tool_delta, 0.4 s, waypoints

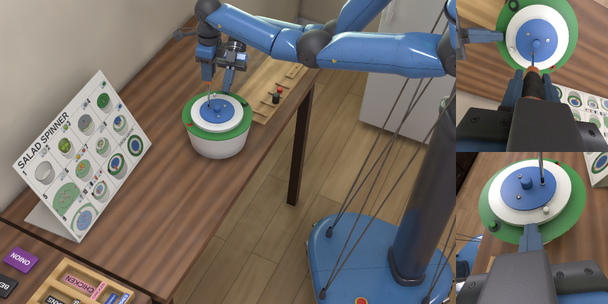R -3 1326 1479, -22 57 -79, -97 -1 26, 0. L -53 1183 1391, -1 100 2, -29 2 -96, 30. Base. Camera 1458, 0 74 67, 100 0 0

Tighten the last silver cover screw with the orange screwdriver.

R496500503500499501501 L497500496500500435471 B500500500
